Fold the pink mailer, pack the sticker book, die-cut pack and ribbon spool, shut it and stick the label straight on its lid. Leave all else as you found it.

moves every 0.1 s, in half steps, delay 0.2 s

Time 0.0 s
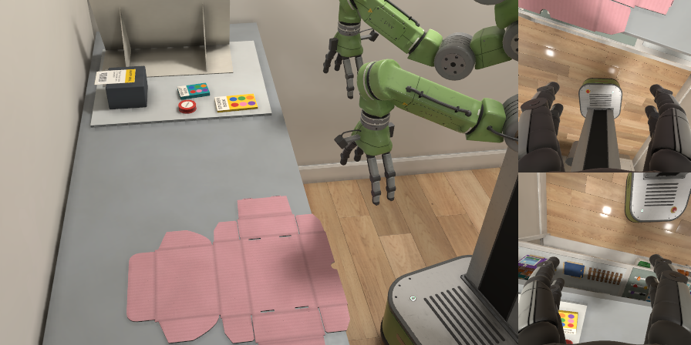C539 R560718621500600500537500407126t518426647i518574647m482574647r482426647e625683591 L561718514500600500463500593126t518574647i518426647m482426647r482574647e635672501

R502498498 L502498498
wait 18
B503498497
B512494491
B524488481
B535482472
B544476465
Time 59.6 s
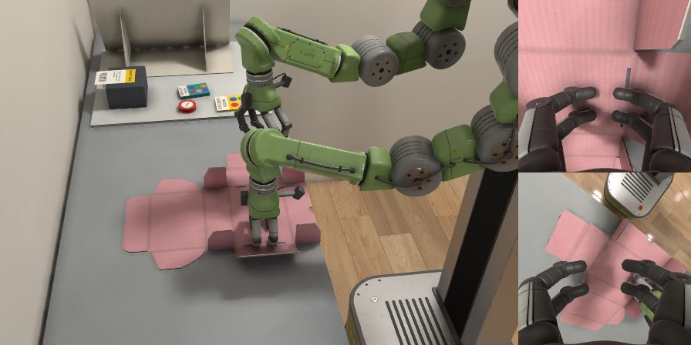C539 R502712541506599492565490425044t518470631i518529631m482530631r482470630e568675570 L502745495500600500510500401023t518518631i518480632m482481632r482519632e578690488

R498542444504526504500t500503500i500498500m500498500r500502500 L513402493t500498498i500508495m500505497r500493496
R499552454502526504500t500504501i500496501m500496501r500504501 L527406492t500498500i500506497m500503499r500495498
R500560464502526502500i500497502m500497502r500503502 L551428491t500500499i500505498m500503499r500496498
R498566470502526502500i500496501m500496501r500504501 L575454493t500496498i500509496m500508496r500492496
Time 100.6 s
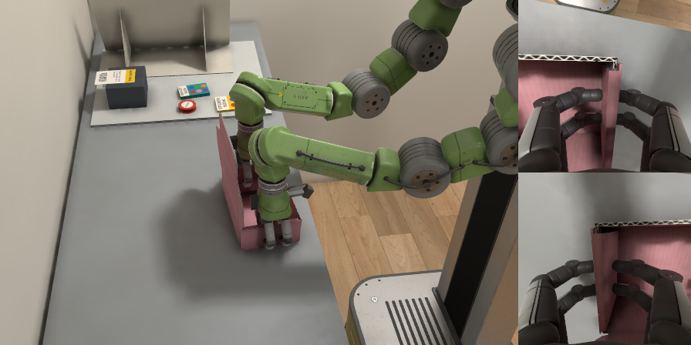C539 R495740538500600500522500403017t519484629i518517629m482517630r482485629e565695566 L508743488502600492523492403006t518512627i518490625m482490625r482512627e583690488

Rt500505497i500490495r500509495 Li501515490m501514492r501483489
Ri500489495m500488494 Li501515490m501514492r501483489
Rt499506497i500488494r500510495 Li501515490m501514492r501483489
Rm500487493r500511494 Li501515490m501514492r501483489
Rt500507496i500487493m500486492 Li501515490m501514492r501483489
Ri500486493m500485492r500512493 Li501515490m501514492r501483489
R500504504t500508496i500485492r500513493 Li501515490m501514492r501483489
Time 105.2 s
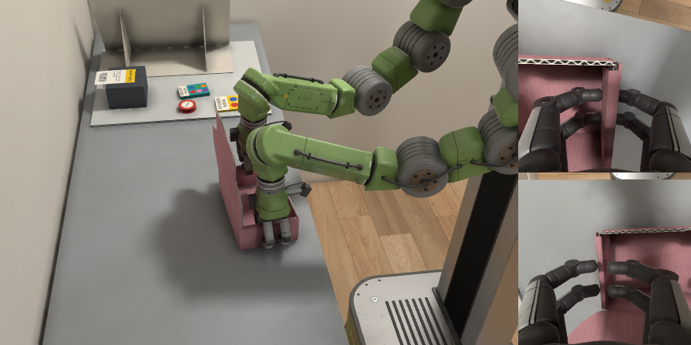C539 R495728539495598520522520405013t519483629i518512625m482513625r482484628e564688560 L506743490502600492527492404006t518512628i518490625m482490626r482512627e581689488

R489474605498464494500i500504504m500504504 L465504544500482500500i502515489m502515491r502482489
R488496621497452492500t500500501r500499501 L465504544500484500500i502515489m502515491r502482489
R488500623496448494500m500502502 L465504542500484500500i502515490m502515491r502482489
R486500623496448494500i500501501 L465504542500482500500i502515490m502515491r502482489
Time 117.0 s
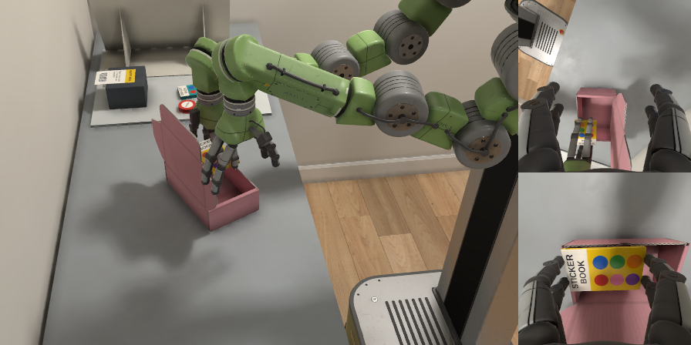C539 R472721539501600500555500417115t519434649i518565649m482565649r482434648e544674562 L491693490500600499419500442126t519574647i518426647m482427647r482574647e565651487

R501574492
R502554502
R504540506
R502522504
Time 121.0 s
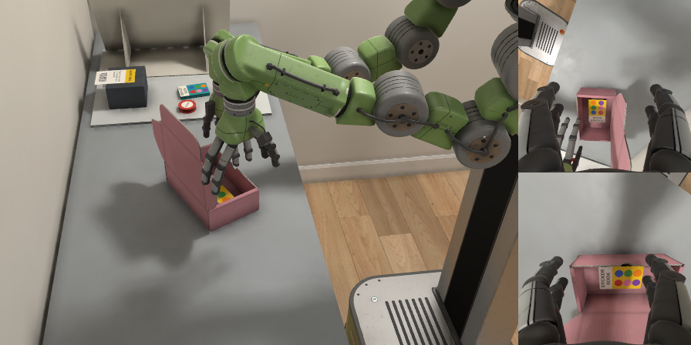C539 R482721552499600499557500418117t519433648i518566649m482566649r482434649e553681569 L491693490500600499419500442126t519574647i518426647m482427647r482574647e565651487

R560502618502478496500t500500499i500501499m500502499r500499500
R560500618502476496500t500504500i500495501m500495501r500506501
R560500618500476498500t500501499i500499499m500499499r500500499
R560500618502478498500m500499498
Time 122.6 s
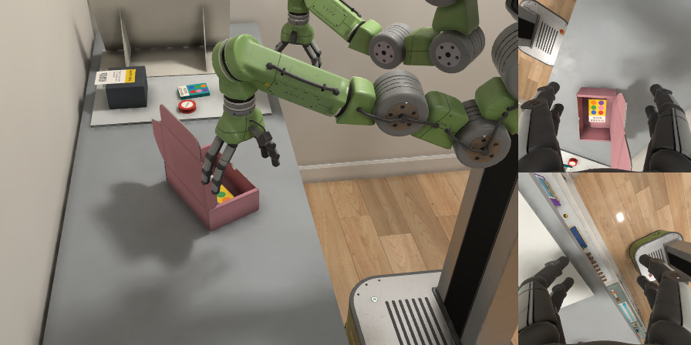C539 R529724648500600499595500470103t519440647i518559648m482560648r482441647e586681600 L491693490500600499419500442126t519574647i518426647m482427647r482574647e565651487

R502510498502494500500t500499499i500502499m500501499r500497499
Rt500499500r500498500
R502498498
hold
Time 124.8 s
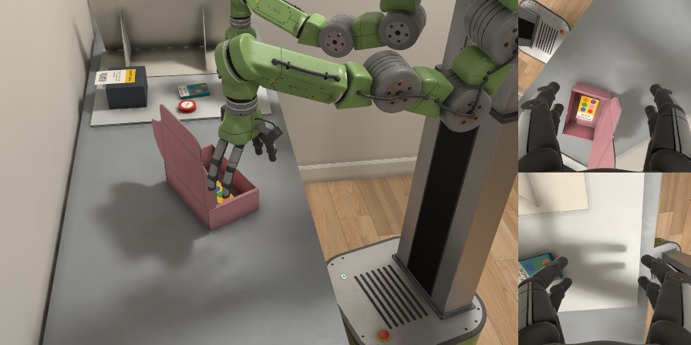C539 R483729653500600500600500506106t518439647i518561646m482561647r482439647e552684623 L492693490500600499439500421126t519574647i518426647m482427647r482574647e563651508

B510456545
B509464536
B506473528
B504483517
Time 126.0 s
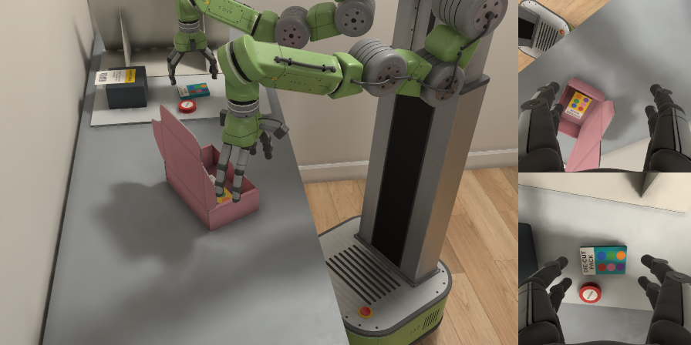C539 R451729647500600500596500527106t518439647i518561646m482561647r482439647e524684632 L492693489501600500456500410126t519574647i518426647m482427647r482574647e559651522

hold
hold
R504514498
R502532498
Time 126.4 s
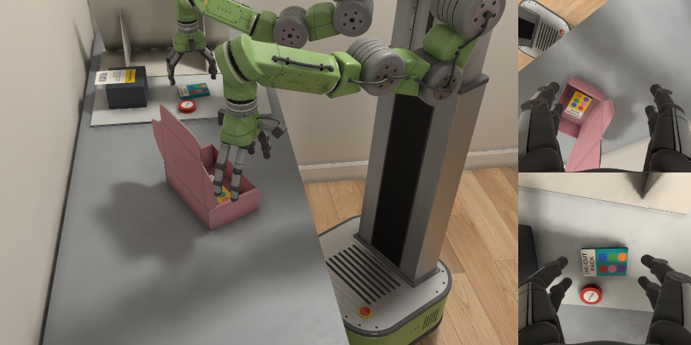C539 R450729647500600500596500527106t518439647i518561646m482561647r482439647e524684632 L492693489501600499456500410126t519574647i518426647m482427647r482574647e559651522

R502538496
R500536496
R502532496
R504526498
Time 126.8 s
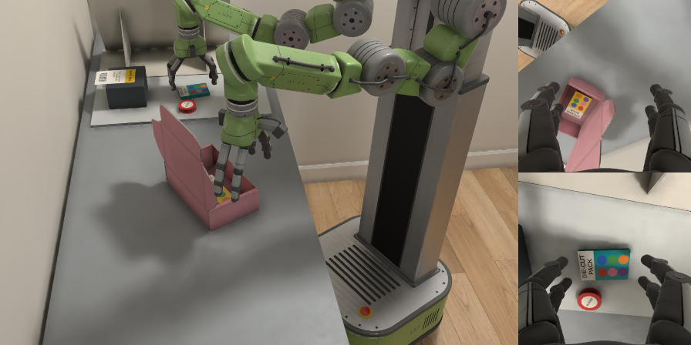C539 R450735647500600500596500527106t518439647i518561646m482561647r482439647e525686632 L492693489501600499456500410126t519574647i518426647m482427647r482574647e559651522

R504514498
hold
hold
Rt500503500i500497500m500497500r500502500
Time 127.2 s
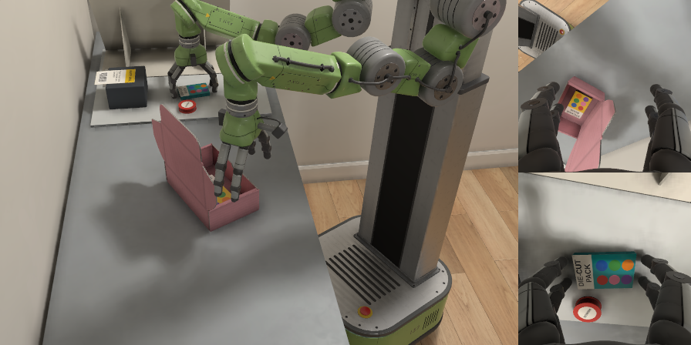C539 R451740646500600500596500527106t518439647i518561646m482561647r482439647e525689632 L492693489501600499456500410126t519574647i518426647m482427647r482574647e559651522

Ri500495501m500496501r500503501
Rt500508500i500489501m500490501r500510501
Rt500499500i500498500m500499500r500501500
Rt500503500i500494500m500494500r500506500
Rt500507500i500489500m500488500r500511500
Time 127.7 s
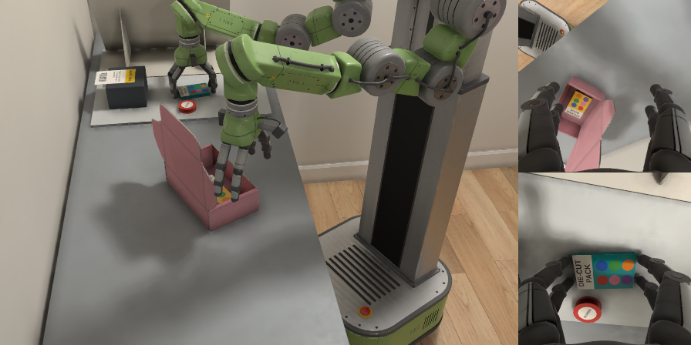C539 R450740646500600500596500527094t518444647i518554647m482556647r482444648e525689632 L492693489501600499456500410126t519574647i518426647m482427647r482574647e559651522

Rt500513500i500482500m500482500r500517500
Rt500511500m500484500r500515500
Rt500498500i500499500m500499500r500500499
Rt500502500i500493500m500494500r500505500
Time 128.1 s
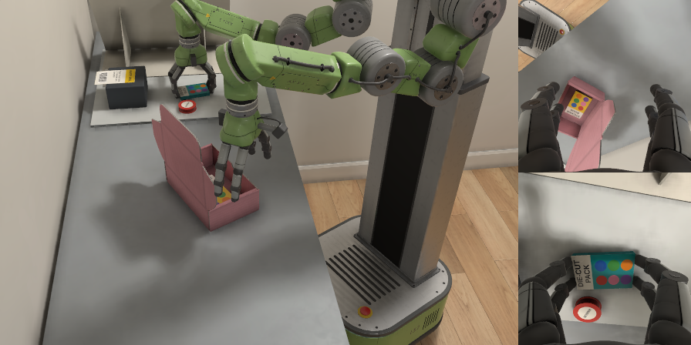C539 R451740646500600500596500527085t518448647i518549647m482550647r482449647e525689632 L492693489501600499456500410126t519574647i518426647m482427647r482574647e559651522

Rt500506500i500488499m500489499r500511500
Rt500512500i500483499m500484499r500518500
Ri500483499m500484499r500519500
hold
Rm500484499
R502490500
R502478500
R502464500
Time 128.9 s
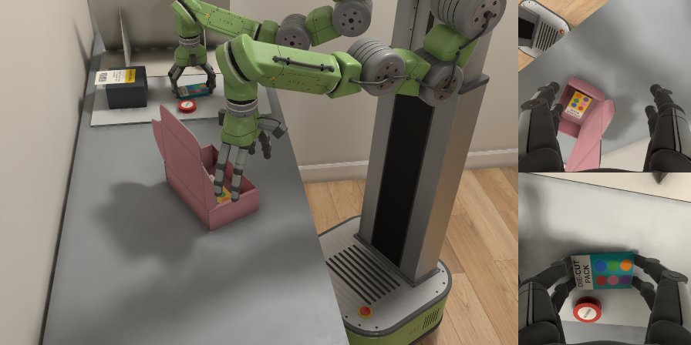C539 R451740646500600500596500527084t518448647i518548647m482548647r482449647e525689632 L492693489501600499456500410126t519574647i518426647m482427647r482574647e559651522

R504456498
R502446500
R502440500
R502438500
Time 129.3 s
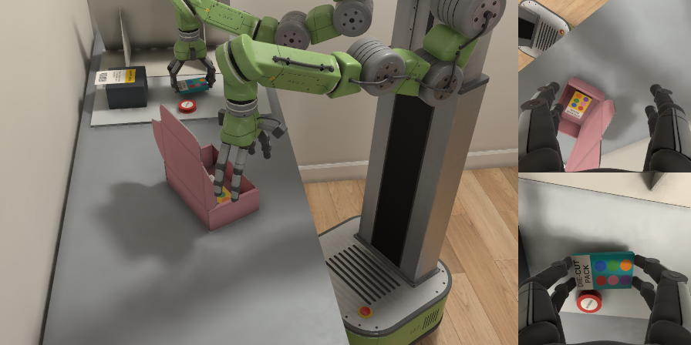C539 R451734646500600500596500527084t518448647i518548647m482548647r482449647e525686632 L492693489501600499456500410126t519574647i518426647m482427647r482574647e559651522

R502444498
R502464498
hold
hold
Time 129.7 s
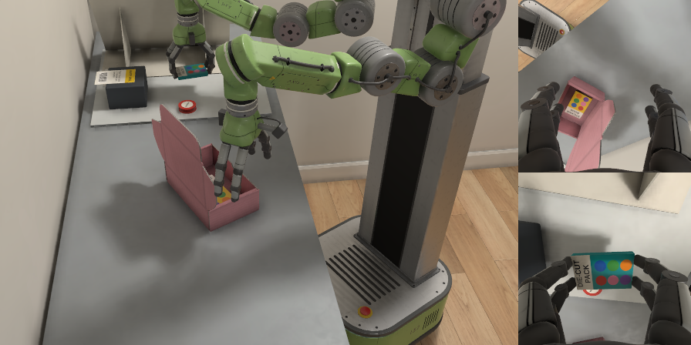C539 R450722646500600500596500526084t518448647i518548647m482548647r482449647e524680632 L492693489501600499456500410126t519574647i518426647m482427647r482574647e559651522

hold
R508498476500520500500
R511498449500538500500
R518498417500546500500e518508475
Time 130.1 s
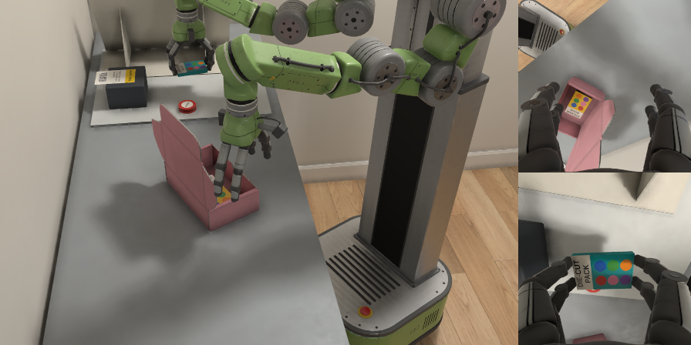C539 R450721646500600500597500525084t518448647i518548647m482548647r482449647e523679632 L492693489501600499456500410126t519574647i518426647m482427647r482574647e559651522

R521498393500548500500e520506471
R524498379500548500500e520504469
R524500375500548500500e516506471
R524498375498548500500e506502470
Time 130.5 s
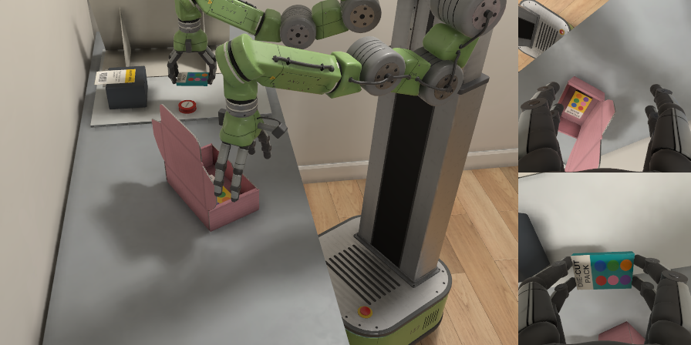C539 R454721627500600500600500492084t518448647i518548647m482548647r482449647e527681627 L492693489501600499456500410126t519574647i518426647m482427647r482574647e559651522

R525500373498548500500e500500470
R523498373498546500500e494496470
R523500373498546500500e490494465
R525498373498548500500e484494463
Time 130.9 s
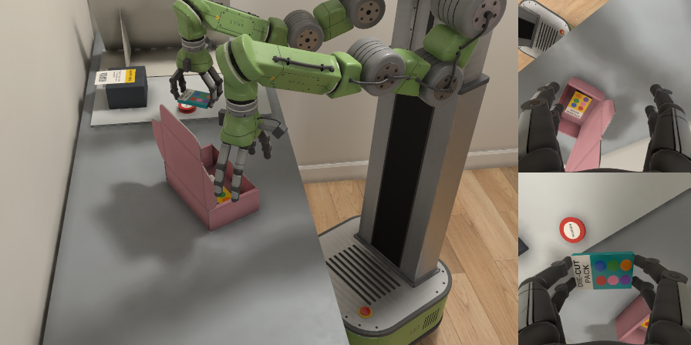C539 R459721601500600501591501458084t518448647i518548647m482548647r482449647e530681621 L492693489501600499456500410126t519574647i518426647m482427647r482574647e559651522

R525498373498548500500e483496457
R523498373498546500500e479494452
R523498373498544500500
R523498373496532500500
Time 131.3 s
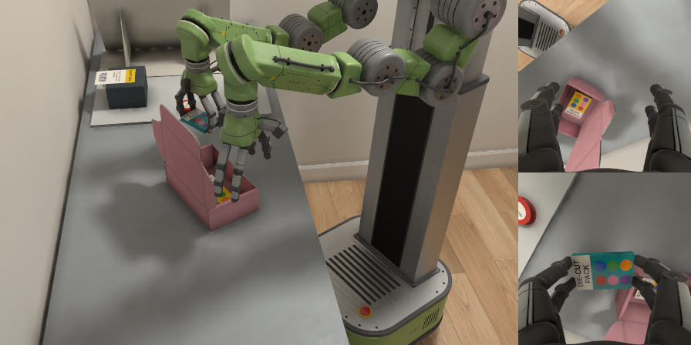C539 R463721574500600501571501430084t518448647i518548647m482548647r482449647e527680613 L492693489501600499456500410126t519574647i518426647m482427647r482574647e559651522

R523498373496518500500
R523498373
R522506379498502502500
R518538407
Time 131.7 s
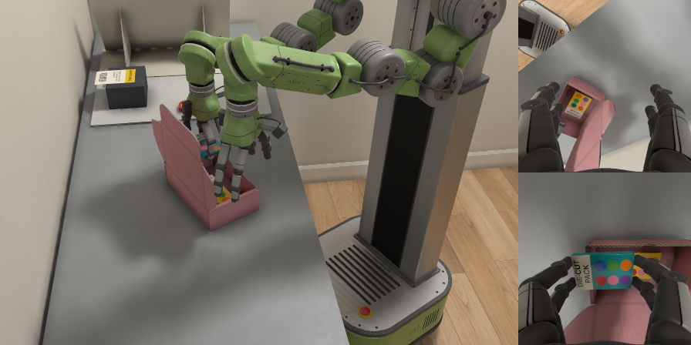C539 R468721548501600501556500417084t518448647i518548647m482548647r482449647e522680600 L492693489501600499456500410126t519574647i518426647m482427647r482574647e559651522

R512568441
R506574472
R500560494e502522500
R498544502
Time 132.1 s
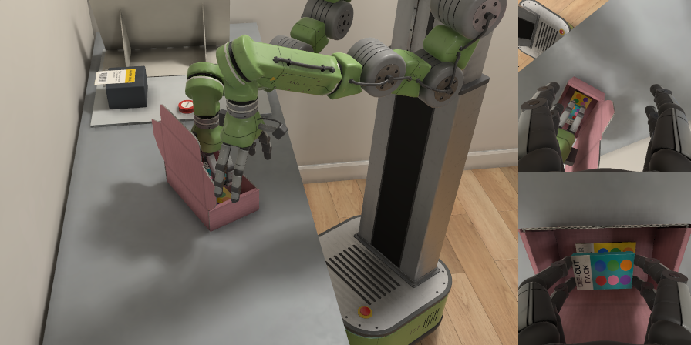C539 R471731530500600501555501417084t518448647i518548647m482548647r482449647e520682589 L492693489501600499456500410126t519574647i518426647m482427647r482574647e559651522

R500532504t500507501i500487500m500488500r500514500
R500516502t500503500i500496500m500496500r500505500
Rt500499500i500501500m500501500r500499500
Rt500499500i500501500m500501500r500499500
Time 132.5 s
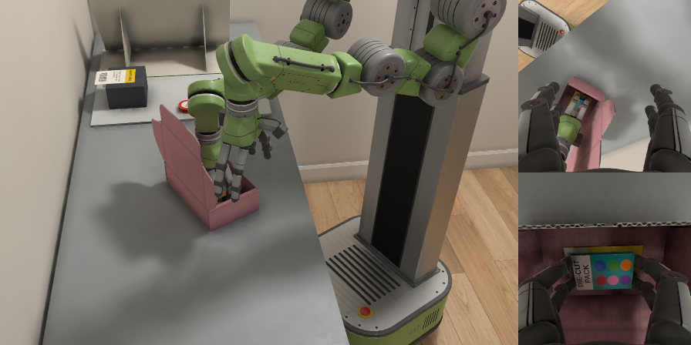C539 R471740530500600500556500417084t518448647i518548647m482548647r482448647e520686589 L492693489501600499456500410126t519574647i518426647m482427647r482574647e559651522

hold
Ri500501500
Rt500498500i500502500m500502500r500498500
Ri500502500
Ri500502500m500502500r500498500
Rr500500501
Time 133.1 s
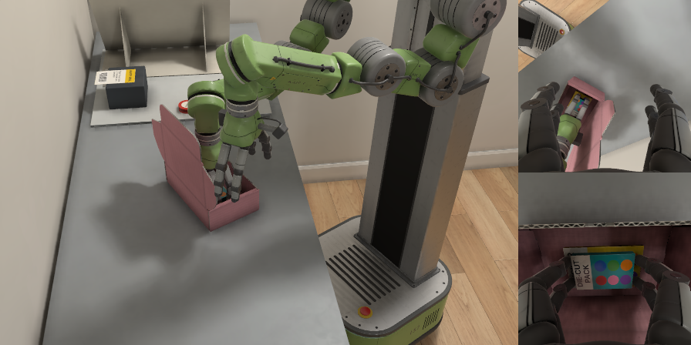C539 R471740530500600500556500417090t518445647i518551647m482551647r482445647e520686589 L492693489501600499456500410126t519574647i518426647m482427647r482574647e559651522

Rt500498500i500504500m500502500r500499500
Rt500499500i500506500m500504500
Ri500504500
hold
Rt500499500i500502500m500503500r500498500
Rt500498500m500503500
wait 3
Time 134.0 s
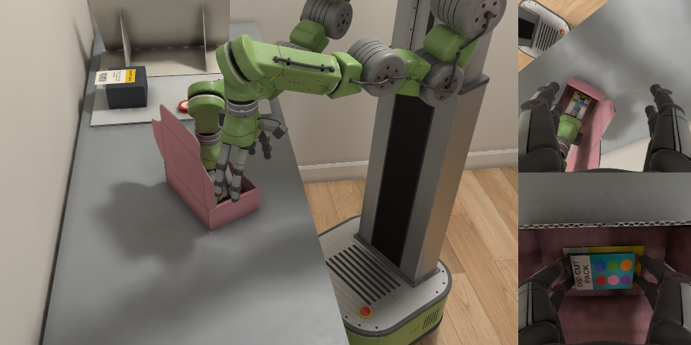C539 R471740530500600500556500417100t518441647i518558647m482558647r482442647e520686589 L492693489501600499456500410126t519574647i518426647m482427647r482574647e559651522

hold
hold
hold
R502498504
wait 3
R502480500
R502458502t500501500m500499500
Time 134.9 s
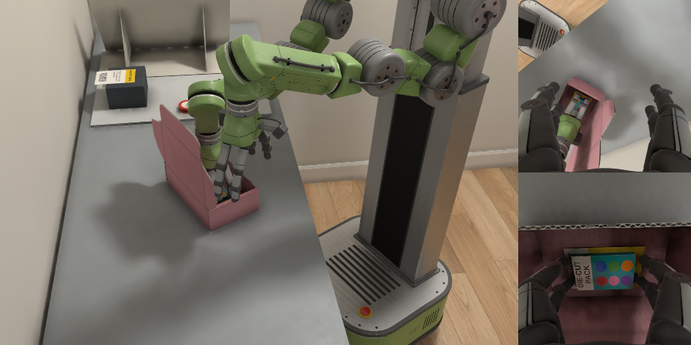C539 R471740530500600500556500417100t518441647i518558647m482558647r482442647e520686589 L492693489501600499456500410126t519574647i518426647m482427647r482574647e559651522

R500430504
R499418512t500503500i500498500m500498500r500501500
R491428543t500503500i500496500m500497500r500503500
R483450581t500507501i500491501m500491501r500509501
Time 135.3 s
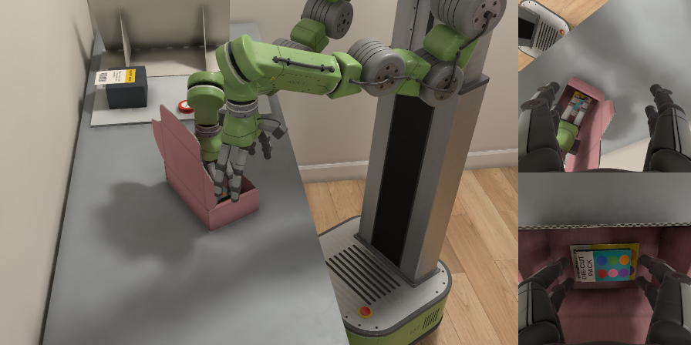C539 R471732530500600500556500417100t518442647i518558647m482558647r482442647e520684589 L492693489501600500456500410126t519574647i518426647m482427647r482574647e559651522

R477474605t500503500i500497500m500496500r500503500
R474490613t500501500i500497500m500497500r500502500
R474500617t500504500i500492500m500492500r500507500
R474500617t500501499i500496499m500497499r500503499
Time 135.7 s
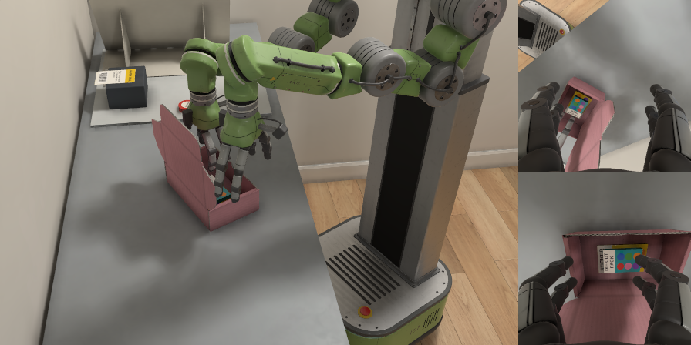C539 R468721544499600499556500417088t518448647i518552647m482552647r482448648e521680597 L492693489501600500456500410126t519574647i518426647m482427647r482574647e559651522

R474502617t500503499r500503499
R474500615t500500499i500498500m500498500r500501500
R474502615t500506500i500491500m500491500r500508500
R474500617t500503500i500497500m500496500r500504500
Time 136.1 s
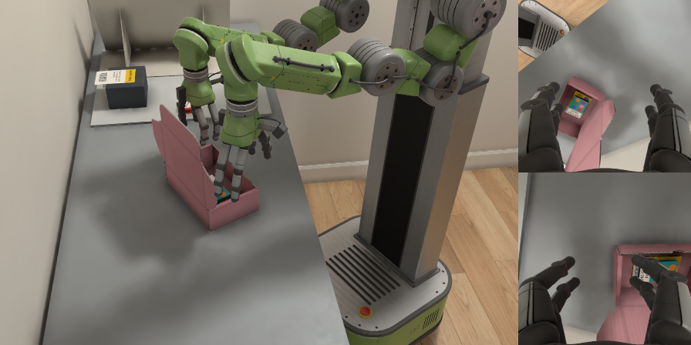C539 R462721568500600499556499417082t518449646i518547646m482548646r482452647e524681609 L492693489501600500456500410126t519574647i518426647m482427647r482574647e559651522

R474500617t500505501i500499500
R474500615t500502500i500496500m500496500r500503500
R474500615t500506500i500489499m500490499r500510499
R476502613t500503500i500496500m500497500r500504500
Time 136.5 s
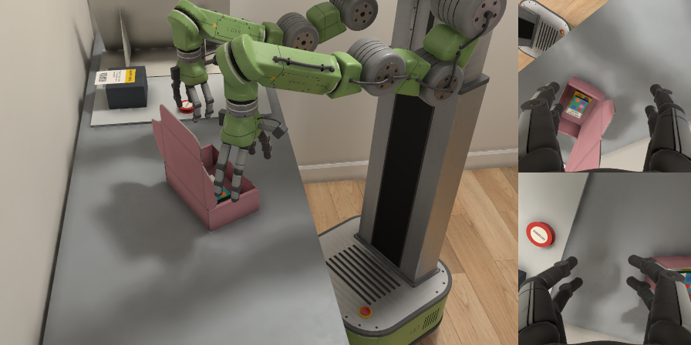C539 R456721592500600499556499417073t518454646i518543647m482543646r482456647e526681617 L492693489501600500456500410126t519574647i518426647m482427647r482574647e559651522

R477512611t500501500m500499500r500501500
R479524601t500505500i500495500m500494500r500505500
R488538563t500502500i500499500m500499500r500502500e493508516
R496546524t500502500i500497500m500498500r500503500e502512504
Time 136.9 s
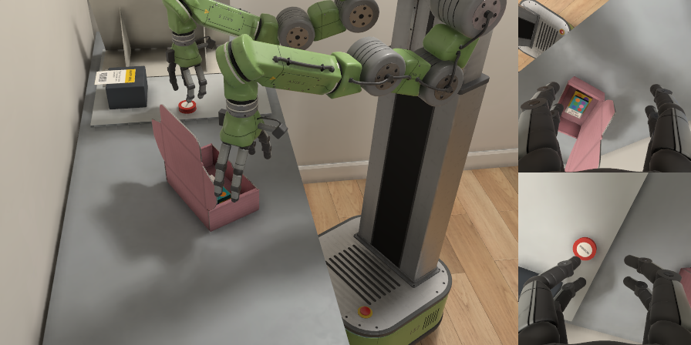C539 R450722616500600499556499417063t518458647i518537646m482538646r482461647e524680624 L492693489501600499456500410126t519574647i518426647m482427647r482574647e559651522

R502532502t500502500i500502500m500502500r500499500
R504512498i500502500
Rt500502500
hold
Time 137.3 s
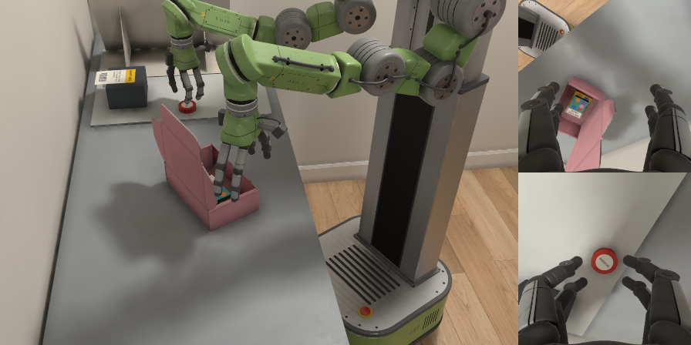C539 R448730624501600500556499417058t518461647i518535646m482535646r482464646e524683626 L492693489501600499456500410126t519574647i518426647m482427647r482574647e559651522

hold
hold
R502512500
R502526500
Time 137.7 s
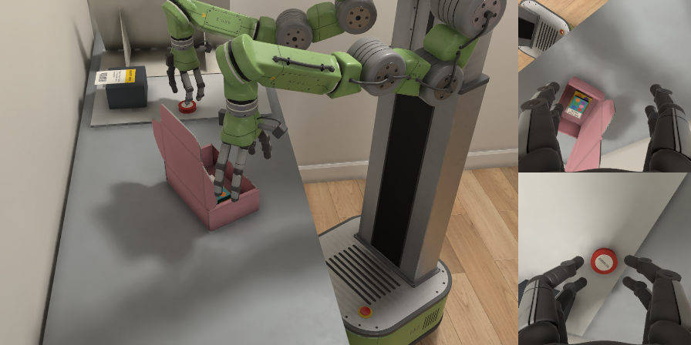C539 R448730624500600500556500417058t518463647i518536646m482536646r482463646e524683626 L492693489501600499456500410126t519574647i518426647m482427647r482574647e559651522

R502532500
R502530500
R502528500
R502526500
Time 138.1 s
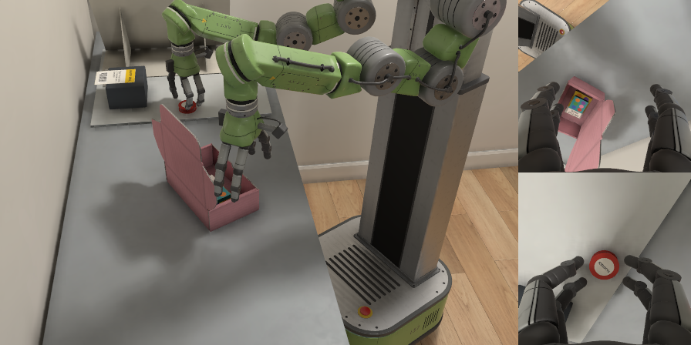C539 R448735624500600500556500417058t518463647i518536646m482536646r482463646e524685626 L492693489501600499456500410126t519574647i518426647m482427647r482574647e559651522

R502516500
hold
hold
Rt500503500i500498500m500498500r500502500
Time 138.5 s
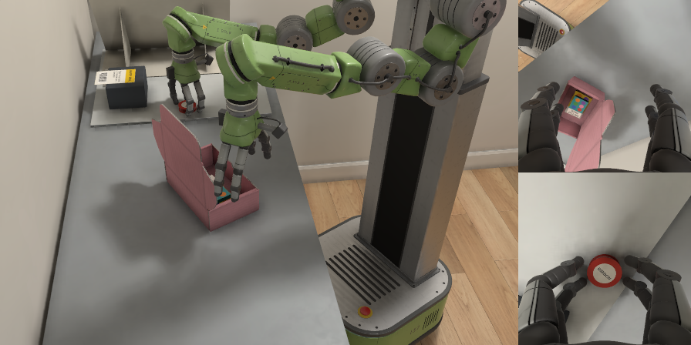C539 R448740624500600500556500417058t518463647i518536646m482536646r482463646e525687626 L492693489501600499456500410126t519574647i518426647m482427647r482574647e559651522

Ri500496500m500496500r500504500
Rt500507499i500490499m500490499r500510499
Rt500502500i500498500m500498500r500502500
Rt500502500i500499500m500499500r500501500
Rm500502501
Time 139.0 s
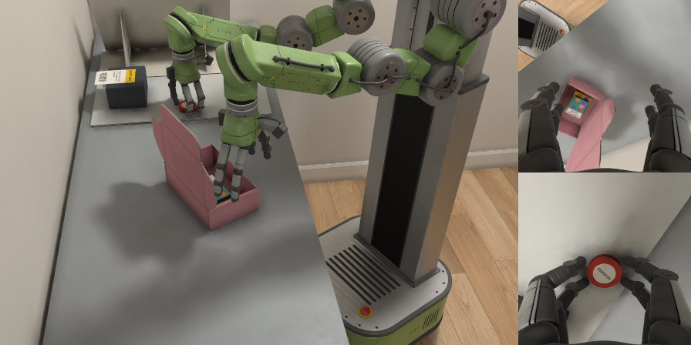C539 R448740624500600500556500417047t518468646i518531646m482530646r482469646e525687626 L492693489501600499456500410126t519574647i518426647m482427647r482574647e559651522

Rt500502500i500498500m500498500r500502500
Ri500497500r500503500
Rt500506499i500491499m500491499r500509499
Rt500501500i500499500m500499500r500501500
Rt500505499i500494499m500493499r500506499
Rt500499501i500503501m500502501r500498501
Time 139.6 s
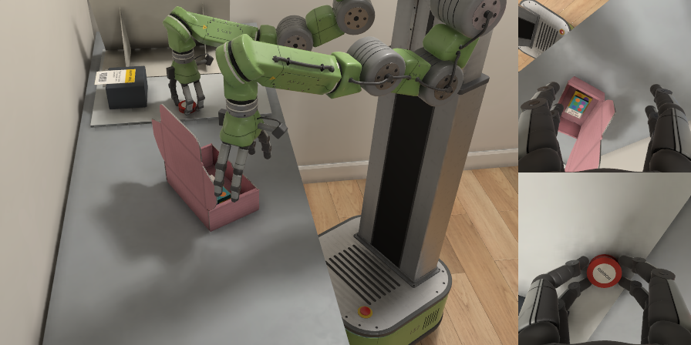C539 R448740624500600500556500417039t518472646i518527646m482527646r482473646e525687626 L492693489501600499456500410126t519574647i518426647m482427647r482574647e559651522

Rt500501501i500499501m500499501r500501501
Rt500501500i500498500m500498500r500502500
Rt500507498i500489497m500489497r500511497
Rt500512497i500483495m500483495r500517495
